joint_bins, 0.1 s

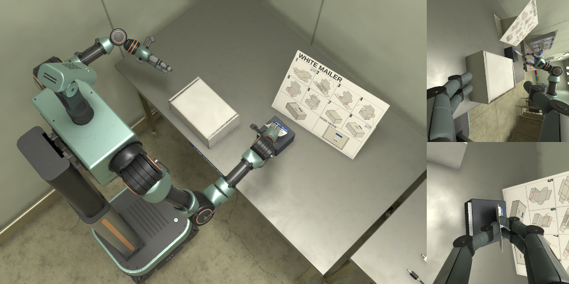R joints 12 21 93 41 -67 -7, 613 -288 946, 58 31 -75, 79 0 61, 0, tips 0 -4 145, 12 8 146, -12 9 146. L joints -5 34 104 89 -66 91, 480 203 992, 36 -80 -48, -16 -56 81, 89, tips 0 54 145, 12 -52 147, -12 -53 147. Torso joints 808. Base. Camera -47 -759 2672, 24 32 -92, 74 -67 -4

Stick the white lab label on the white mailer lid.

134 129 131 128 120 132 0 128 128 128 128 128 128 128 128 128 128 128 128 128 128 128 181 128 128 128 128 128 128 128 128 128 128 128 128 128
